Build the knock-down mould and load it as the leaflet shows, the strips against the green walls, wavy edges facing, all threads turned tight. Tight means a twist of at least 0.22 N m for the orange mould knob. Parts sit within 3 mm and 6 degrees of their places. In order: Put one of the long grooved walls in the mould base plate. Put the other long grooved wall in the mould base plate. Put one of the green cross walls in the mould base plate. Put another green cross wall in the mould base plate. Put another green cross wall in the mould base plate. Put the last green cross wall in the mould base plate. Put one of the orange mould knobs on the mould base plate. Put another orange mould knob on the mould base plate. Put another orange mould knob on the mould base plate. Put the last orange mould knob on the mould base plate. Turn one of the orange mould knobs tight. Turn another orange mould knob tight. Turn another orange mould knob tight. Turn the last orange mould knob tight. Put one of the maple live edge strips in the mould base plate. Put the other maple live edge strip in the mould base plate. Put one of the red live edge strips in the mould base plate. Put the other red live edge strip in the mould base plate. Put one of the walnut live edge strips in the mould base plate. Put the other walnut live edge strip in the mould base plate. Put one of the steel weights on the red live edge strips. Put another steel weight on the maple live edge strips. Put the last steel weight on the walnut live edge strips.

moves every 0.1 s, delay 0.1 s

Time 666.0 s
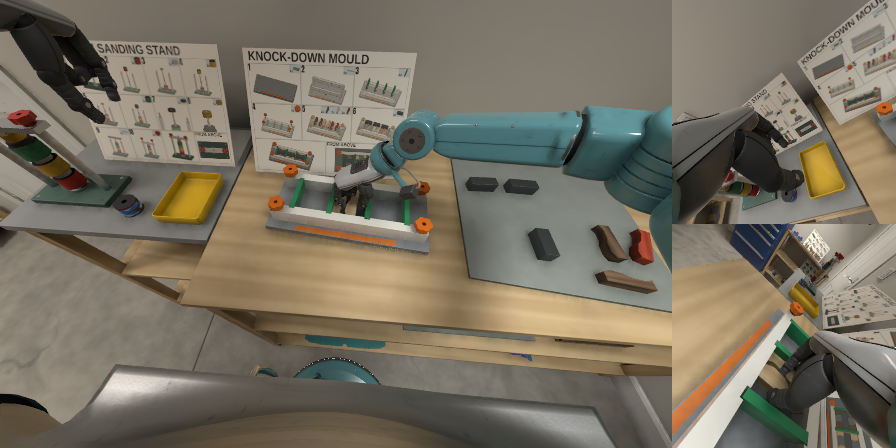C555 R511604336503600502402502521013t515526624i515563625m506545562e591536294 L418540332500600501517501401026t515482624i515424625m506457574e372525264

Rt500499500i500502500
Rt500499500
Rt500499500i500502500
R500500500i500502500
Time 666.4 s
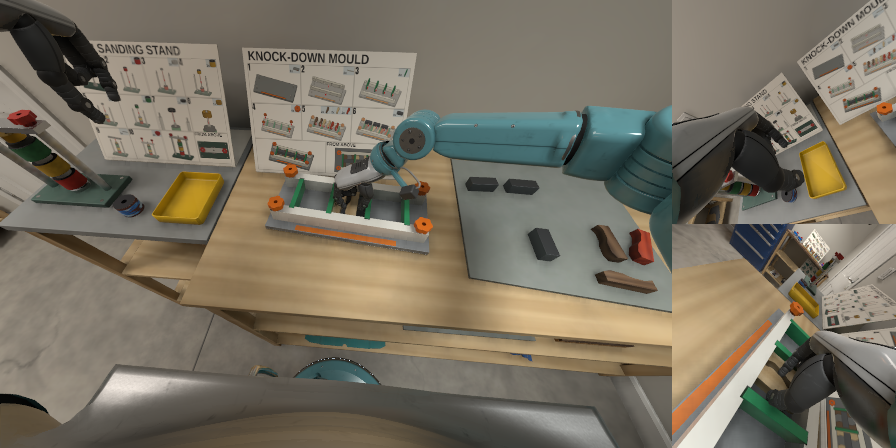C555 R511604336503600502402502521015t515525624i515564625m506545562e591536294 L418540332500600501517501401026t515482624i515424625m506457574e372525264

Rt500501500
Ri500503500
R500498500
R500495500
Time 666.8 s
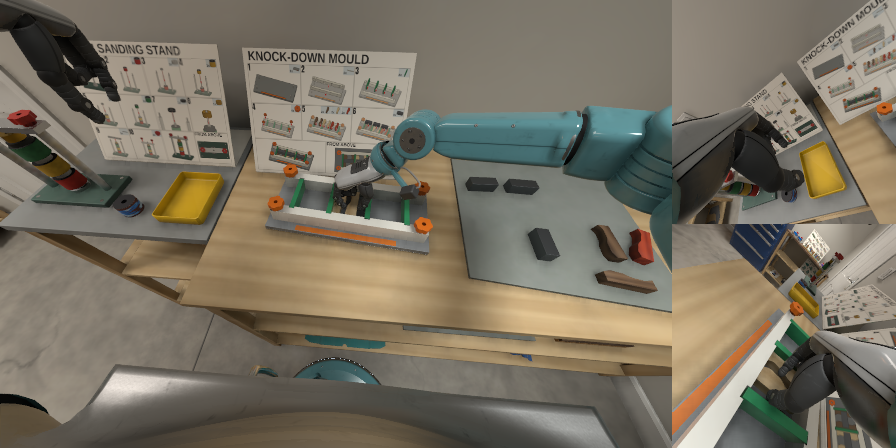C555 R511604336503600502402502521015t515525624i516565625m506545562e591536294 L418540332500600501517501401026t515482624i515424625m506457574e372525264

R500493500
R500492500i500501500m500499505
R500493500500507500500m500499506
R499497502500520501500m500500506
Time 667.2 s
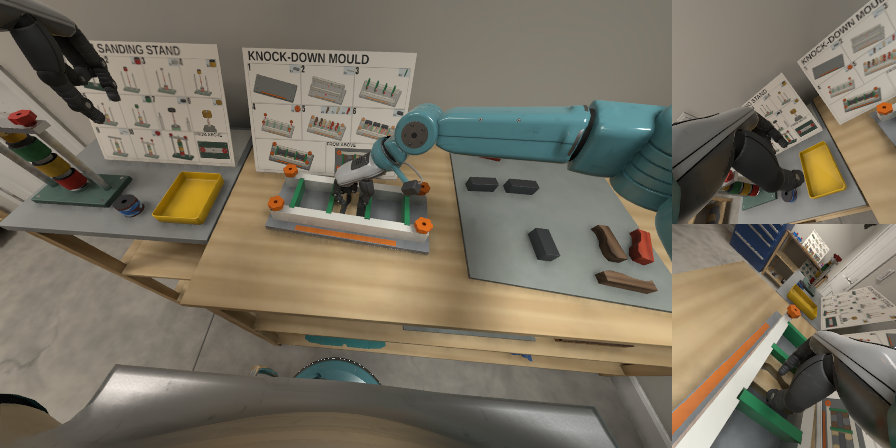C555 R511601336503600502403502522015t515525624i515568625m506544565e592535294 L418540332500600501517501401026t515482624i515424625m506457574e372525264

R498499502500530501500m500500506
R498500502500533501500m500500505e499490500
R498500502500534500500m500499503e499508501
R498501503500536501500m500500502
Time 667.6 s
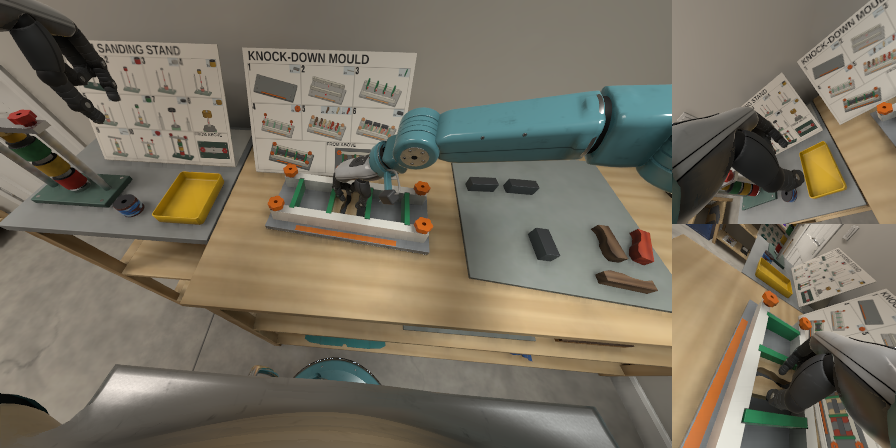C555 R511601337503600501420502560015t515525624i515568625m507543572e592529294 L418540332500600501517501401026t515482624i515424625m506457574e373524264

R498499504500539501500m500500502
R498499504500540501500
R497500504501540501500
R497501503501540501500e472505509
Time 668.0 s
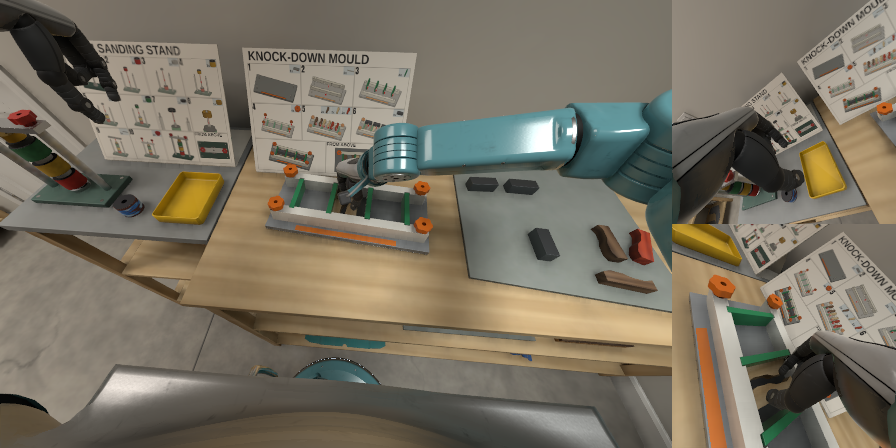C555 R510600338501600499465501594015t515525624i515568625m507543574e588533296 L418540332500600501517501401026t515482624i515424625m506457574e372525264

R498500503500540500500
R498500503500539500500
R498501502500538500500
R499504501500527500500e475505504
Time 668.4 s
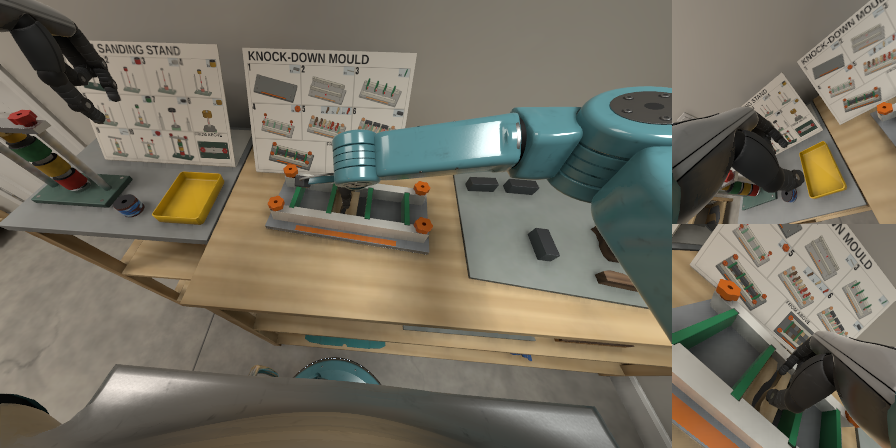C555 R509601340500600500521500598015t515525624i515568625m507543574e576536299 L418540332500600501517501401026t515482624i515424625m506457574e372525264

R499506501
R500508500
R500508500500500500500
R501508500
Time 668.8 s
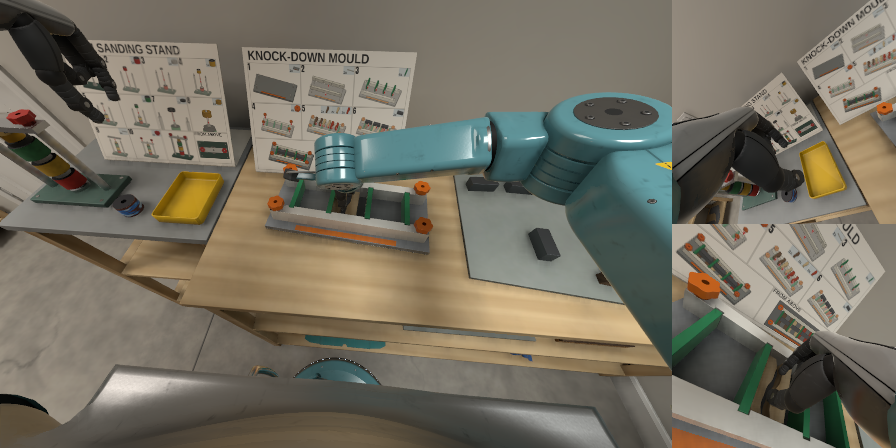C555 R508603340500600500538500593015t515525624i515568625m507543574e569538300 L418540332500600501517501401026t515482624i515424625m506457574e372525264

R502508499
R505507499
R507505499
R508503498
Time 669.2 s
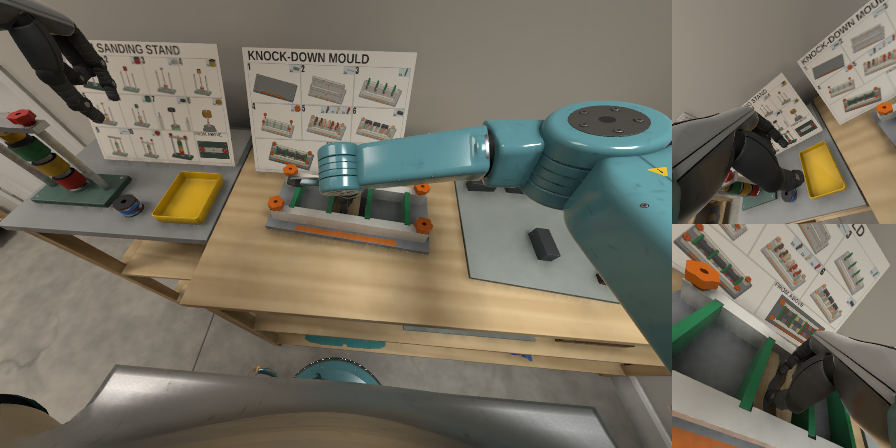C555 R510606339500600500538500593015t515525624i515568625m507543574e570540300 L418540332500600501517501401026t515482624i515424625m506457574e372524264

R508502498
R508501499
R506500499
R504500499
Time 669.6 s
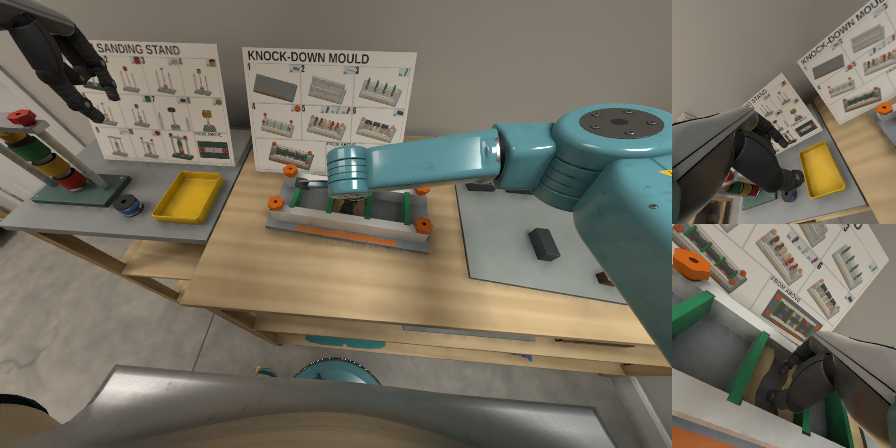C555 R513606339500600500538500593015t515525624i515568625m507543574e573540299 L418540332500600501517501401026t515482624i515424625m506457574e372525264

hold
R499499500
R497498501
R497493501
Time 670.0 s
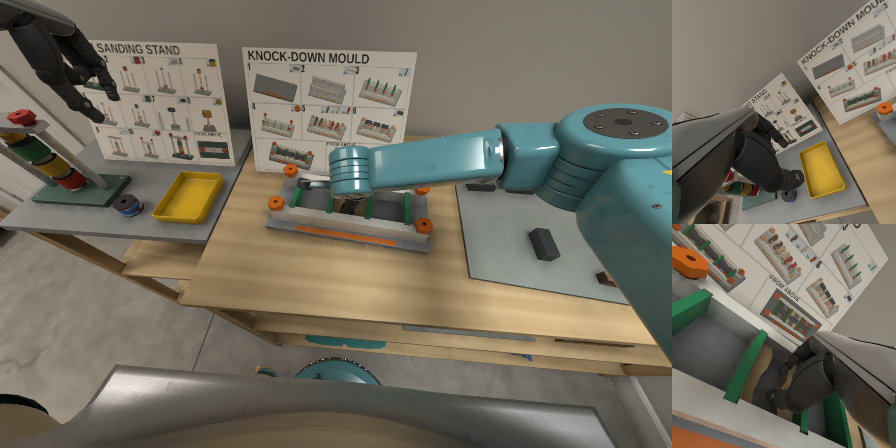C555 R513606339500600500538500593015t515525624i516568625m507543574e574540299 L418540332500600501517501401026t515482624i515424625m506457574e372525264

R498487501
R499482500e500487500
R499480500
R499484500
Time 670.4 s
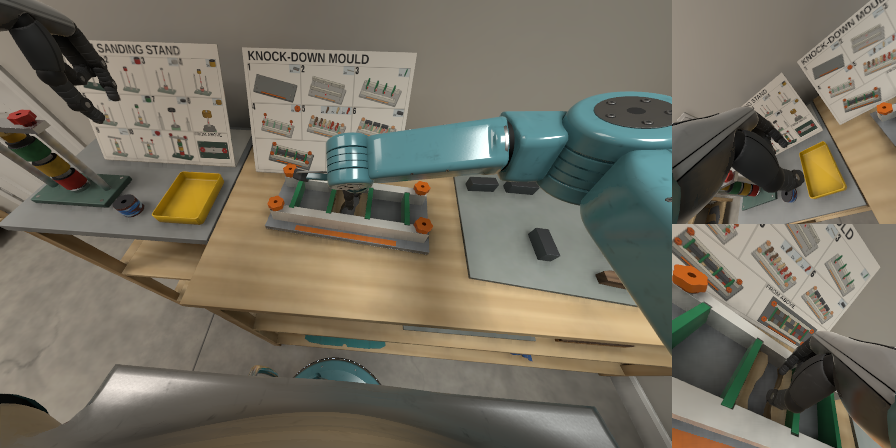C555 R513601339500600500538500593015t515525624i516568625m507543574e573538300 L418540332500600501517501401026t515482624i515424625m506457574e372525264

R500490500
hold
R500498500
hold
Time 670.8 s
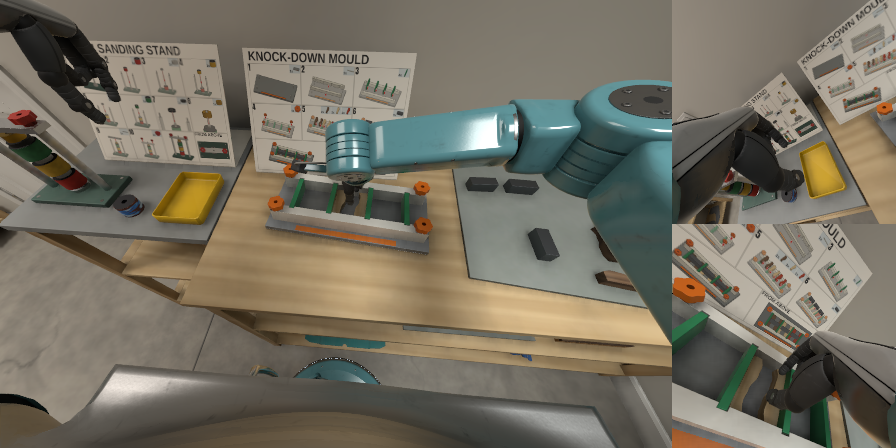C555 R513597339500600500538500593015t515525624i516568625m507543574e574535300 L418540332500600501517501401026t515482624i515424625m506457574e372525264

hold
R505492499500502500500t500498500i500502500
R512485498500504500500
R523484497500506500500
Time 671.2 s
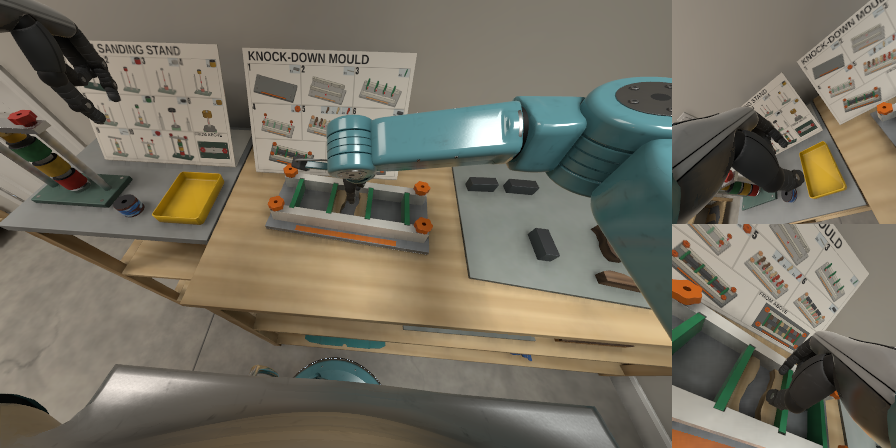C555 R514595339500600500539500592016t515525624i516569625m507543574e574534299 L418540332500600501517501401026t515482624i515424625m506457574e372525264

R534489495500508500500
R545494493500511500500e534493490
R553498492500513500500e537494487
R560499492499516499500
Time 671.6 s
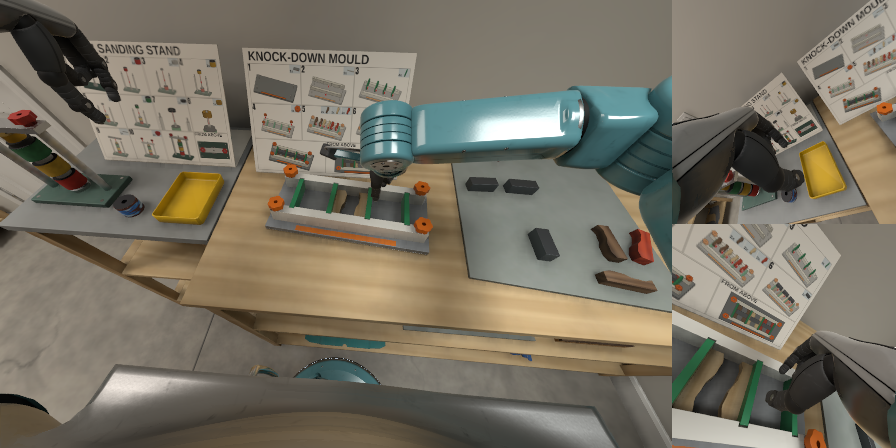C555 R530590336499600501551500586018t515523624i516570625m507543574e585531297 L418540332500600501517501401026t515482624i515424625m506457574e372525264

R564500491499518499500
R565500490500520500500
R565500490500521500500e538499474
R565500490499521499500e536498472
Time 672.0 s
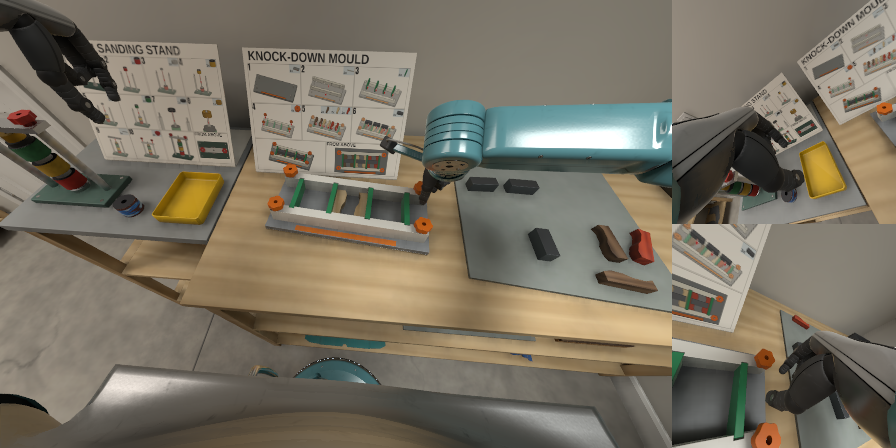C555 R557590332499600501572500569018t515523624i516570625m507543574e603531288 L418540332500600501517501401026t515482624i515424625m506457574e372525264

R566500491499522499500e533500471
R566501490500523500500e531502469
R566500490500523500500e527501469
R565500490500523499500e523502470
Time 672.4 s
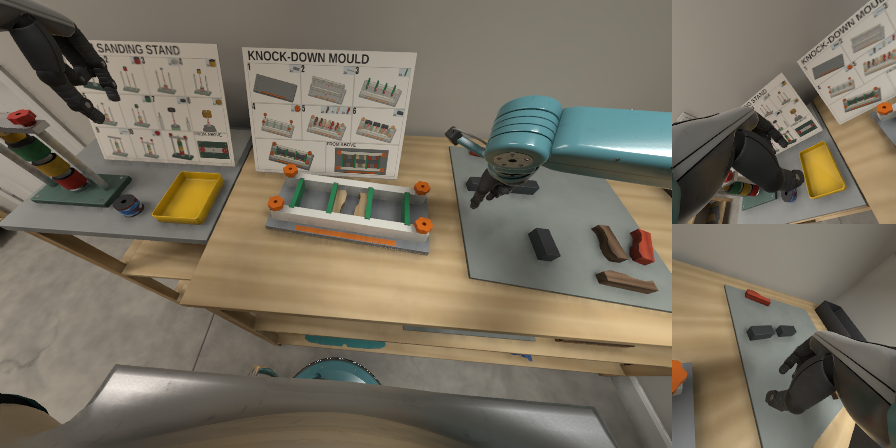C555 R585590328499600500591501542018t515523624i516570625m507543574e618531275 L418540332500600501517501401026t515482624i515424625m506457574e372525264

R565500491499523499500e519502473
R565500491499523499500e516502475
R566500491500523499500e514502476
R566499490500523499500e512501477
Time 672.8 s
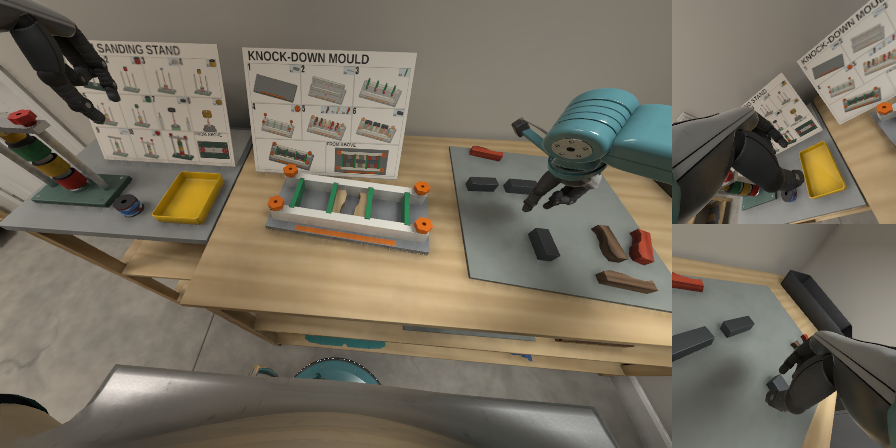C555 R613590323500600500600500509018t515523624i516570625m507543574e627532262 L418540332500600501517501401026t515482624i515424625m506457574e372525264

R566500489500522499500
R565500490500521499500
R565500491500520499500
R565500491500519499500
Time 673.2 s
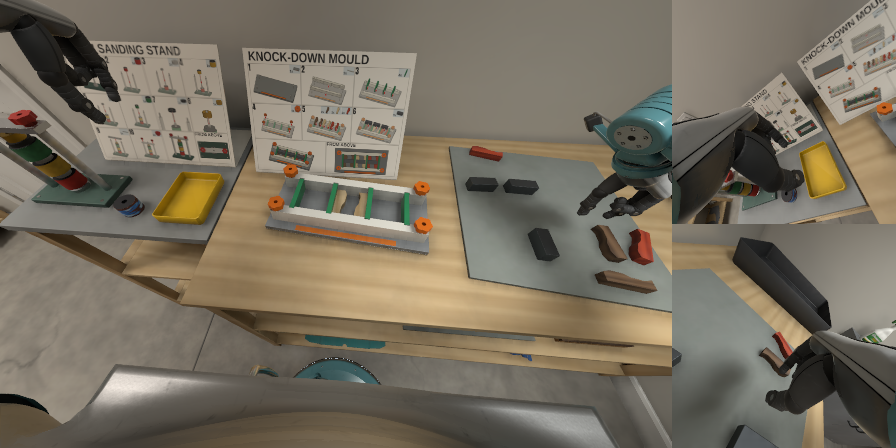C555 R641590319500600499597500477018t515523624i516570625m507543574e631533254 L418540332500600501517501401026t515482624i515424625m506457574e372525264

R563500491501518499500
R558501492501515499500e498500506
R552503493500512499500e495499511
R542508495500510499500
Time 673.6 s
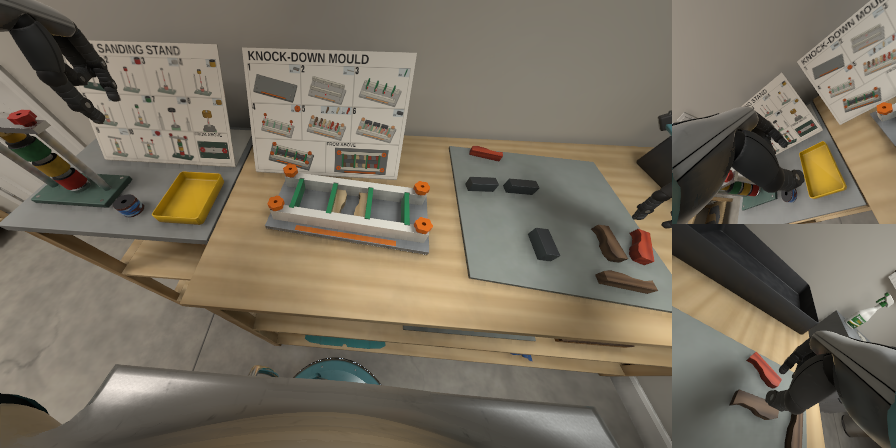C555 R666590315499600500588501453018t515523624i516570625m507543574e631534254 L418540332500600501517501401026t515482624i515424625m506457574e372524264

R532514496501507499500
R519518499500504499500
R508518501500502499500
R501513501
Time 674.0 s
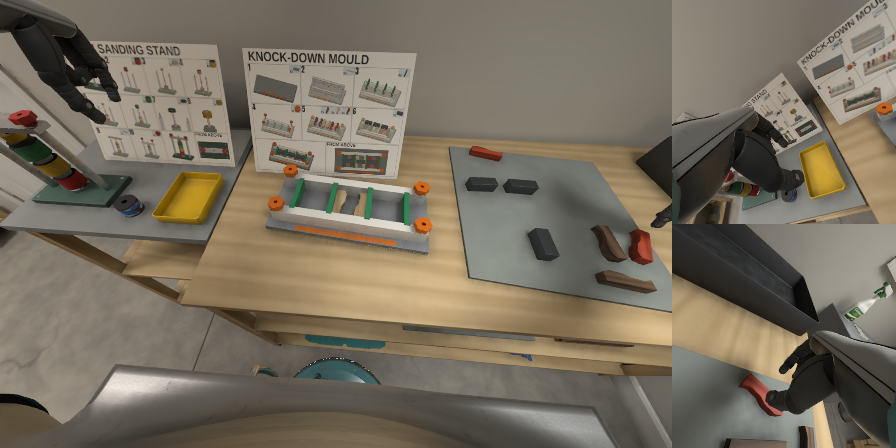C555 R678597313499600499583500445018t515523624i516570625m507543574e628536260 L418540332500600501517501401026t515482624i515424625m506457574e372525264

R500506501
hold
hold
hold
hold
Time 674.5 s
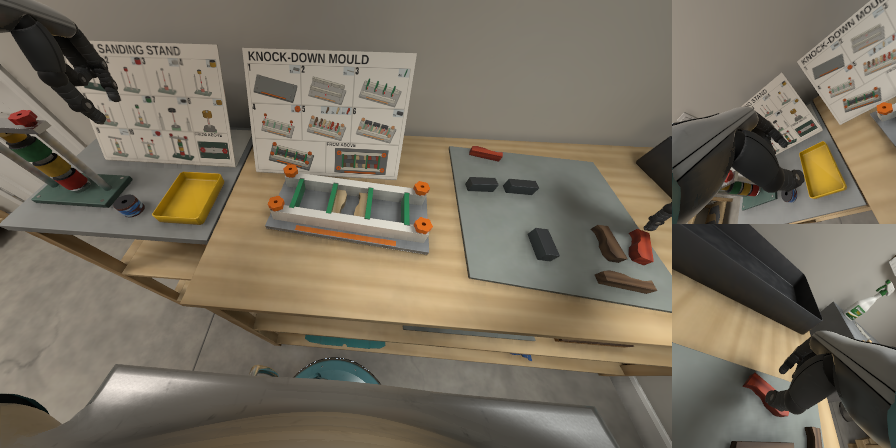C555 R678599313500600500583500445018t515523624i516570625m507543574e627538261 L418540332500600501517501401026t515482624i515424625m506457574e372525264

hold
R499511500500501500500
R499522501
R499525501500501500500
R499520501
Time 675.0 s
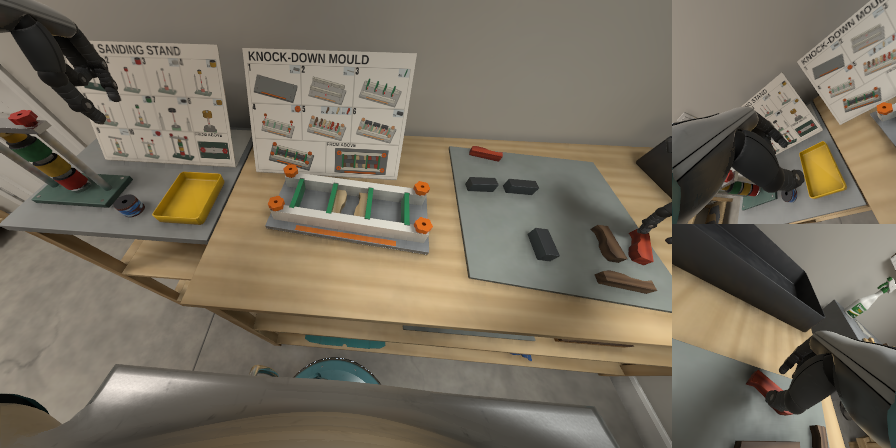C555 R678604313500600500583500444018t515523624i516570625m507543574e627540263 L418540332500600501517501401026t515482624i515424625m506457574e372525264

R499511500
hold
hold
R500500500
hold
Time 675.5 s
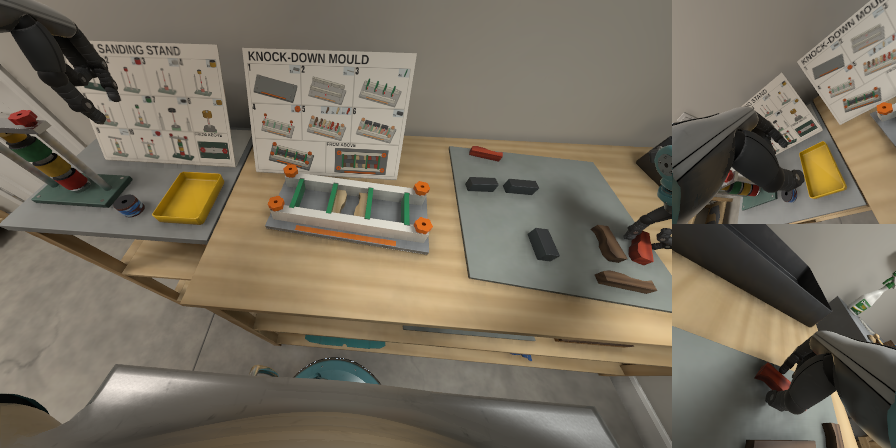C555 R678609314500600500583500444018t515523624i516570625m507543574e625543264 L418540332500600501517501401026t515482624i515424625m506457574e372525264

Rt500505500i499497500
hold
Ri500496500
Rt500504500i500496500
Ri500496500
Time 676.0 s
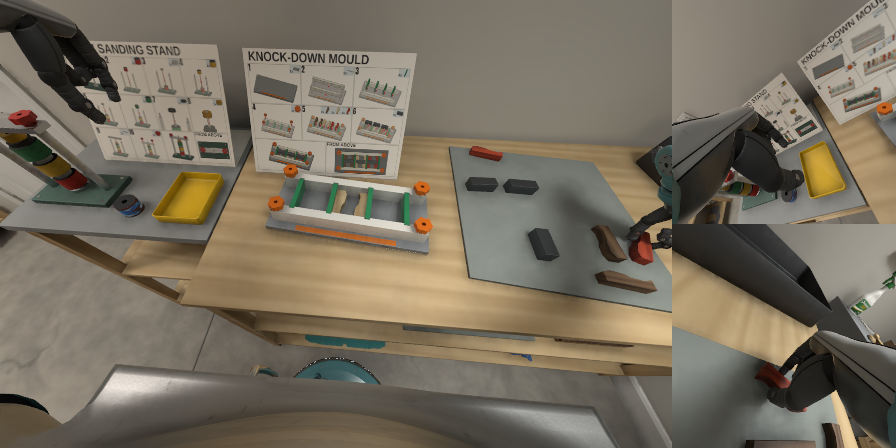C555 R678609313500600500583500444012t515528624i515567625m507543574e626543264 L418540332500600501517501401026t515482624i515424625m506457574e372525264

Rt500504500i500496500
Rt500503500i501496500
Rt500504500i501496500
Rt500501500i500498500
Rt501507498i501493498m500500498
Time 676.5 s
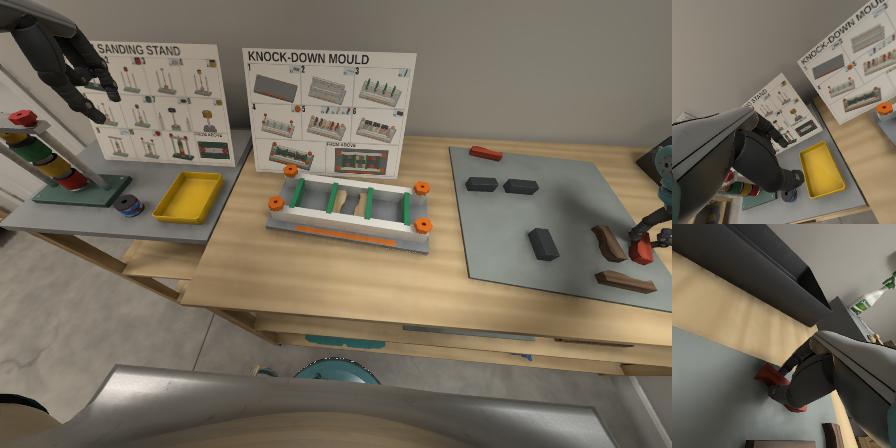C555 R678609313500600500582500443006t515532625i516563626m507543574e626543264 L418540332500600501517501401026t515482624i515424625m506457574e372525264

Rt501513496i502487496m500500497
Rt501514495i502485495m500500497
R500497500t501515495i502484495m500500497
R500490500m500500497
